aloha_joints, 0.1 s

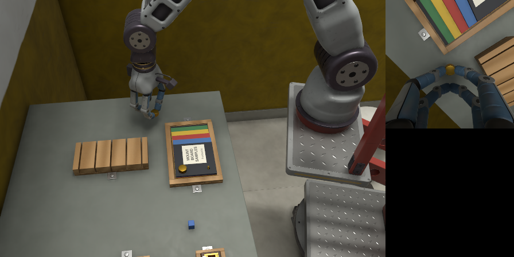R joints -13 27 113 0 40 -60, 777 116 925, 1 0 -100, 28 96 0, 14, tips 18 -14 146, 18 16 146, -18 5 142, -18 -5 142. Torso joints 401. Base. Camera 518 815 1660, 13 -66 -74, -98 -19 0
[-0.233, 0.479, 1.964, -0.005, 0.689, -1.053, 0.11, 0.018, -0.014, 0.146, 0.018, 0.016, 0.146, -0.018, 0.005, 0.142, -0.018, -0.005, 0.142, 0.401, 0.000, 0.000, 0.000]

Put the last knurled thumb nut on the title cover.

[-0.297, 0.420, 2.022, -0.002, 0.695, -1.355, 0.00, 0.018, 0.007, 0.135, 0.018, -0.016, 0.129, -0.018, -0.015, 0.130, -0.018, 0.015, 0.130, 0.401, 0.000, 0.000, 0.000]
